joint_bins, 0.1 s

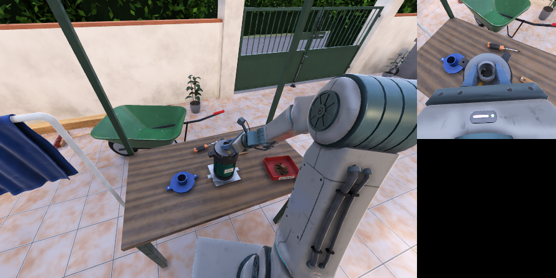R joints 12 17 13 126 81 37 53, 540 136 235, 41 63 -65, 84 -54 1, 40. Torso joints 472. Base. Head 7 42. Camera 7 160 750, 73 9 -67, 12 -99 0

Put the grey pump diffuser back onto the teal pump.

128 128 128 128 128 128 128 69 128 128 128 128 128 128
